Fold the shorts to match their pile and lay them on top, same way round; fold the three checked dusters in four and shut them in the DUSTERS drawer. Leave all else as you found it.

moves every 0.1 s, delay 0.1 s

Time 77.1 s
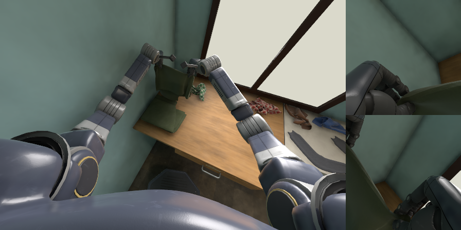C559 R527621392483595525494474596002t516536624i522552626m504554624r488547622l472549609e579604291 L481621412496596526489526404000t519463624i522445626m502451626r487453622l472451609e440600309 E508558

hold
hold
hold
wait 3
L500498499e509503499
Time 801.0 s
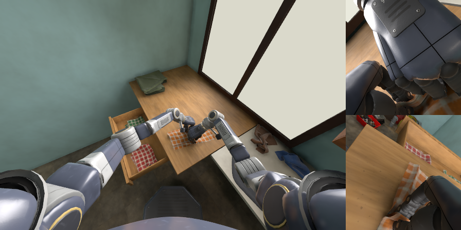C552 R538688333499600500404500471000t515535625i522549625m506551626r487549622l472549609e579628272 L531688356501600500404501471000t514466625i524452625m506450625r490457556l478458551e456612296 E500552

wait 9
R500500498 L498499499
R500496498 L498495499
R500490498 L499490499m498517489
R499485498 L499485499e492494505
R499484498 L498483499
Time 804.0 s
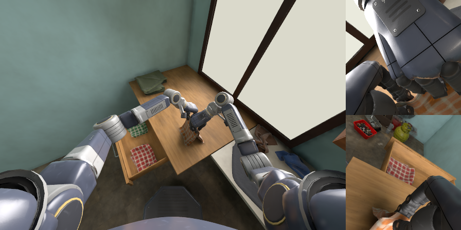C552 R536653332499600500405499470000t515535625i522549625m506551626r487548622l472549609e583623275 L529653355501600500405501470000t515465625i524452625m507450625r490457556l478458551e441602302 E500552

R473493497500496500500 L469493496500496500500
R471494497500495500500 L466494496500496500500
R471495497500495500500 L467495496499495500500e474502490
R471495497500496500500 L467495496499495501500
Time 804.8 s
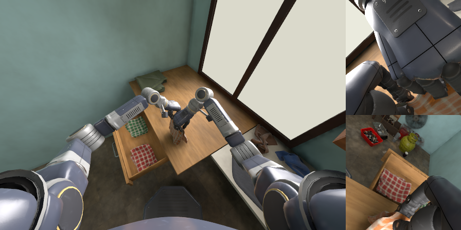C552 R513647331500600500410500457000t515535625i522549625m506551626r487548622l472549609e575620285 L503647352501600500410501457000t515465625i524452625m507450625r490457556l478458551e420606292 E500552

R471495497500496500500 L467495496499496501500e480500486
R472495496500496500500 L468495495499496500500e481500486
R472496495500496500500 L468495494500496500500e482502483
R471497490 L469497489e483504480
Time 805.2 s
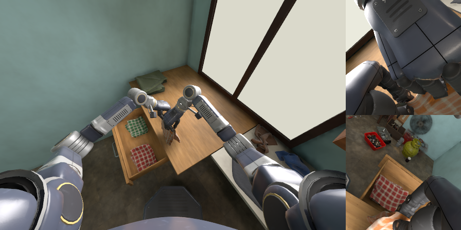C552 R500645330500600500413500451000t515535625i522550625m506551626r487548622l472549609e568616291 L489645350501600500413501451000t515465625i524452625m507450625r490457556l478458551e411607285 E500552

R470499484 L469499484e483505477
R470500481 L470500482
R470500481 L470500481
R470500481e487499502 L470500482
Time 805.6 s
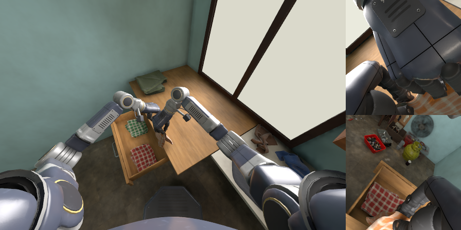C552 R487644324500600500414500449000t515535625i522550625m506551626r487548622l472549609e562616293 L475644344501600500414501449000t515465625i524452625m507450625r490457556l478458551e404609274 E500552

R471501481e487498503 L470500482
R471501481 L470500482
R470500481 L470500481
R470500481 L470499481
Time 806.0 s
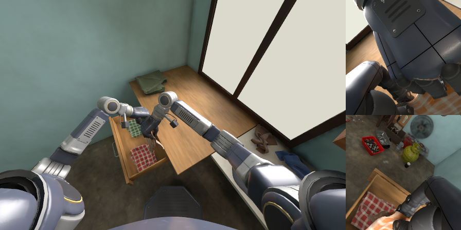C552 R474644316501600500414500449000t515535625i522550625m506551626r487548622l472549609e556615294 L461644337501600500414501449000t515465625i524452625m507450625r490457556l478458551e399612262 E500552

R471500481 L470499482e491499475
R471500481 L471500482
R471500481 L471500482
R471500481 L470500482
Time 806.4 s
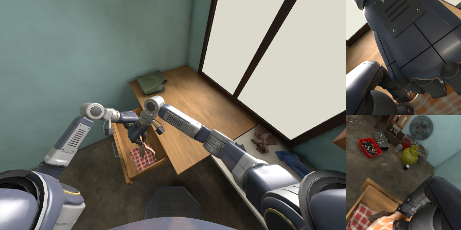C552 R460644308501600500414500449000t515535625i522550625m506551626r487548622l472549609e548614294 L448644329501600500414501449000t515465625i524452625m507450625r490457556l478458551e396613249 E500552

R470500482 L470499482
R471500482 L471500482
R472501482 L471501482e497497479
R473503483 L473503484e498496481
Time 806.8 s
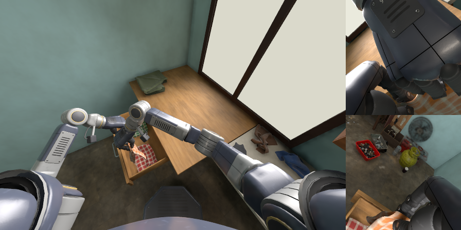C552 R447644301501600500414500449000t515535625i522550625m506551626r487548622l472549609e538612294 L435644321500600500414501449000t515465625i524452625m507450625r490457556l478458551e395614238 E500552

R476505484 L476504485e500498483
R477507485 L477505486
R477507485 L477506486
R477506485 L477506485
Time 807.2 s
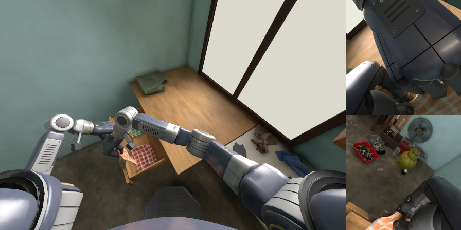C552 R435646294501600500414501449000t515535625i522550625m506551626r487548622l472549609e529610292 L423646314501600500414501449000t515465625i524452625m507450625r490457556l478458551e396613230 E500552

R477506485 L477506485
R477507485 L477506486
R477507485 L477505486
R477506485 L477505485e499495490
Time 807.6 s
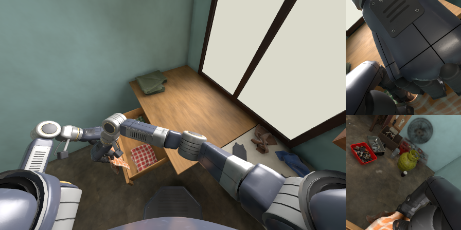C552 R425649288501600500414500449000t515535625i522550625m506551626r487548622l472549609e520607289 L413650308501600500414501449000t515465625i524452625m507450625r490457556l478458551e397613223 E500552

R478506486501500501500 L478506486e498495491
R483510489 L483509489
R489513492 L489512492
R493514494 L492514494
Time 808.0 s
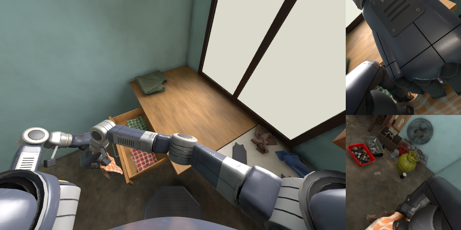C552 R415653282500600500414500449000t515535625i522550625m506551626r487548622l472549609e512604285 L404653303501600500414501449000t515465625i524452625m507450625r490457556l478458551e398612219 E500552

R494515495 L494514496
R495516495 L495514496
R495516495 L494515495
R495516495 L494515495
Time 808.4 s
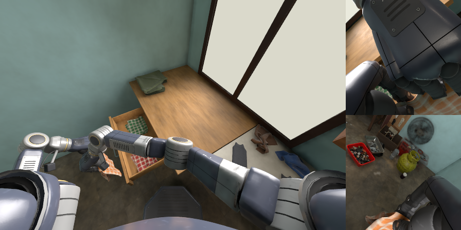C552 R412659280500600500414500449000t515535625i522550625m506551626r487548622l472549609e508603281 L400659300501600500414500449000t515465625i524452625m507450625r490457556l478458551e399614218 E500552

R495515496 L494514496
R496512496 L495511496
R498508497 L497507497
R500504498 L499503498
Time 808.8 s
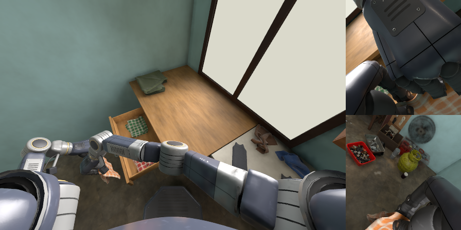C552 R409666278500600500414500449000t515535625i522550625m506551626r487548622l472549609e504602277 L397666299501600500414501449000t515465625i524452625m507450625r490457556l478458551e401615218 E500552

hold
R502500499
hold
hold
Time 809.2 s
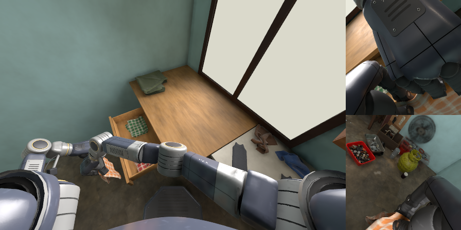C552 R409667278500600500414500449000t515535625i522550625m506551626r487548622l472549609e503602276 L397667298500600500414500449000t515465625i524452625m507450625r490457556l478458551e401615218 E500552

hold
hold
hold
hold
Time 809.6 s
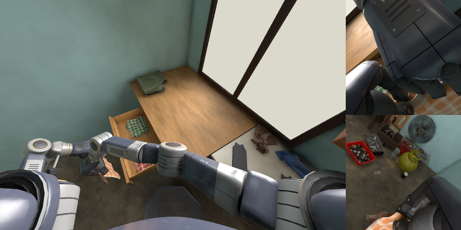C552 R409667278500600500414500449000t515535625i522550625m506551626r487548622l472549609e503602276 L397667299500600500414500449000t515465625i524452625m507450625r490457556l478458551e401615218 E500552

hold
R502503499 L501503499
R502507499 L502507500
R502512499 L502512500e500501502
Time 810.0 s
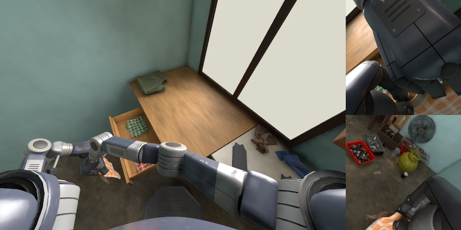C552 R409667278500600500414500449000t515535625i522550625m506551626r487548622l472549609e503602276 L397668299500600500414500449000t515465625i524452625m507450625r490457556l478458551e401616218 E500552

R503514500 L502515500
R507513502 L506513502500500501500
R510511504499500501500 L510511504
R513510506 L512510506500500501500
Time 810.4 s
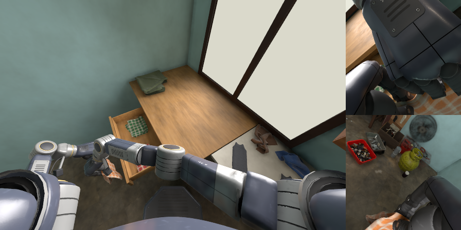C552 R410673279500600500414500449000t515535625i522550625m506551626r487548622l472549609e503602274 L398674299500600500414500449000t515465625i524452625m507450625r490457556l478458551e403617219 E500552

R514510506500500501500 L513510506499500502500
R514510506500500502500 L513509506
R513510506499500502500 L513509506500500501500
R514508506 L513508507500500501500
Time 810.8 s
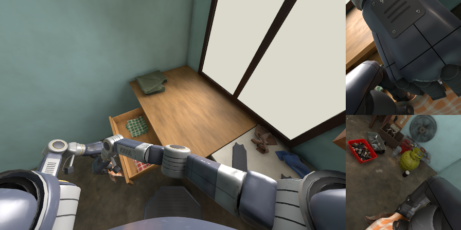C552 R415678282498600499414498449000t515535625i522550625m506551626r487548622l472549609e508607276 L403678302498600499414498449000t515465625i524452625m507450625r490457556l478458551e404619221 E500552

R515506506499500501500e514507507 L514507507499500502500
R516506507 L515506507499500502500
R516506507499500501500 L515505507
R516505507499500502500 L515504508500500501500
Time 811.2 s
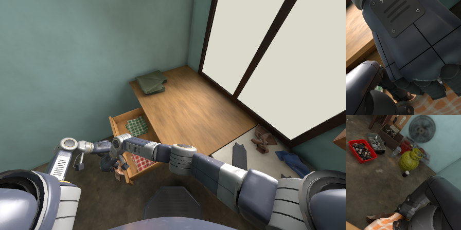C552 R421682285496600498414496449000t515535625i522550625m506551626r487548622l472549609e514611279 L409682306496600497414495449000t515465625i524452625m507450625r490457556l478458551e406621224 E500552

R515505507 L515505507499500502500
R515506507499500501500 L515505507499500502500e499500507
R515505507499500502500 L515505508
R516505507 L514504507500500501500
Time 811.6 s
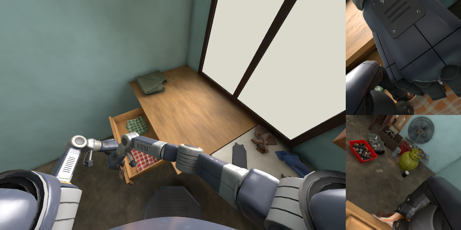C552 R427685289494600496414493449000t515535625i522550625m506551626r487548622l472549609e520615280 L415685309494600496414493449000t515465625i524452625m507450625r490457556l478458551e406622226 E500552

R516505507 L515504507500500502500
R516505507499500501500 L515504507
R515504507 L515505508499501501500
R515505507 L515505507
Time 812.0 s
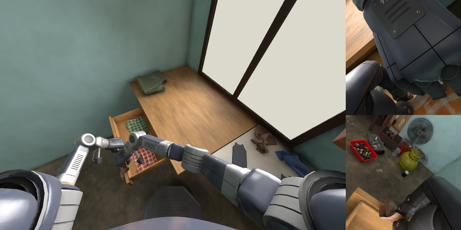C552 R433687293492600495414491449000t515535625i522550625m506551626r487548622l472549609e525618281 L421687313492600496414491449000t515465625i524452625m507450625r490457556l478458551e407624229 E500552

R515505508500500501500 L515505507500500501500
R516504507 L515504508
R516504507 L515504508500500501500
R516505507499500501500 L514504507
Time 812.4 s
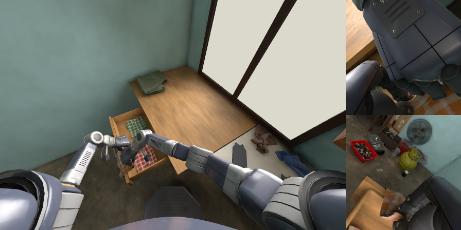C552 R440690296490599495415489449000t515535625i522550625m506551626r487548622l472549609e530621281 L428690317491599494414490450000t515465625i524452625m507450625r490457556l478458551e408625234 E500552

R515505507 L515505507500500501500
R515506507 L515505507
R515506507 L514505507
R515506507 L514506507
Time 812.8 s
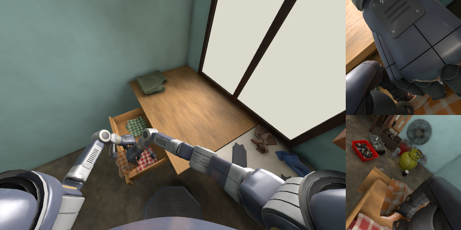C552 R446692300490599494415488449000t515535625i522550626m506551626r487548622l472549609e534622281 L434692320490599494414488450000t515465625i524452625m507450625r490457556l478458551e410626238 E500552

R515506507501500499500 L514507507501500499500
R514506507 L514506507
R514506506 L514506507
R515507507 L514506507
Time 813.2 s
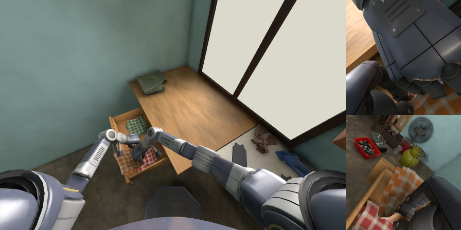C552 R452695304490599495415489449000t515535625i522550625m506551626r487548622l472549609e537623281 L440696324491599494414489449000t515465625i524452625m507450625r490457556l478458551e412627242 E500552

R514507507500501499500 L513506507e500500511
R513508506501501498500 L512508506501500498500e501500510
R512510505502500497500 L511510505502500497500
R511511505502500497500 L511511505502500497500
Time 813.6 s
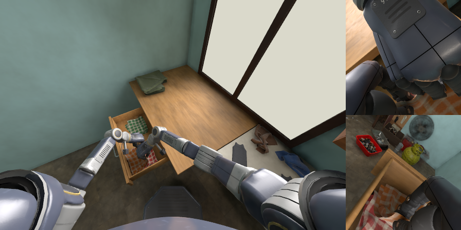C552 R457699307492600495414490450000t515535625i522550625m506551626r487548622l472549609e538623281 L446699327492600495414490449000t515465625i524452625m507450625r490457556l478458551e412628246 E500552

R511512505502500497500 L510512505502500498500
R511512505502500497500 L510511505502500497500
R511511504502500497500 L511511505503500497500
R510512504502500496500 L510512504503500497500
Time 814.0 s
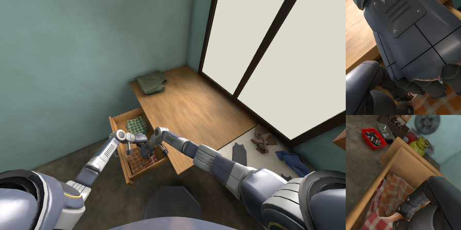C552 R462705310496600498414496449000t515535625i522550625m506551626r487548622l472549609e537622282 L450705330497600497414496449000t515465625i524452625m507450625r490457556l478458551e415629249 E500552

R510512504503500496500 L509512504503500496500
R508509503502500497500 L507509503502500496500
R506506502501500498500 L505506502501500498500
R503503501501500499500 L503503501501500499500
